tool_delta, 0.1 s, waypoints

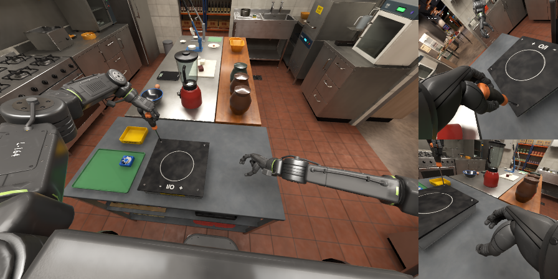R 152 545 275, -52 85 -8, -15 -1 99, 44, tips 12 11 104, 20 67 105, 5 68 105, -8 34 55, -18 33 50. L -276 461 484, 0 100 0, -99 0 14, 26, tips 13 -18 105, 20 -56 105, 4 -57 105, -9 -36 47, -18 -35 43. Base. Head 6 52. Camera 718, 0 78 62, 100 0 0

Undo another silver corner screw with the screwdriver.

R500500500500500500501t500500500i500500500m500500500r500500500l500500500 L500500505500500491485t501479495i498510497m500510497r501502500l501501501 B500500500
